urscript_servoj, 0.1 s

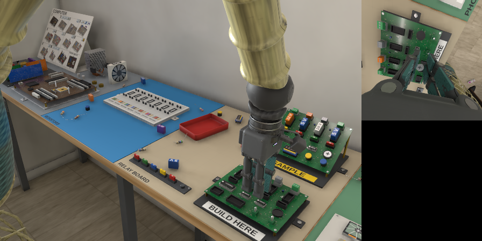R joints 156 40 -12 119 -53 -38 100, 567 -504 90, 0 1 -100, -99 -10 0, 19. Torso joints 615. Base. Camera 55 -838 556, 58 67 -46, 76 -65 0
servoj([2.7293, 0.7001, -0.2147, 2.0745, -0.9225, -0.6554, 1.7370])
rq_move(212)
set_torso([0.615])
set_base([0.000, 0.000, 0.0000])

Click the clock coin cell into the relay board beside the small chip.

servoj([2.7070, 0.7458, -0.2244, 1.9921, -0.9268, -0.6851, 1.6736])
rq_move(219)
set_base([0.000, 0.000, -0.0004])
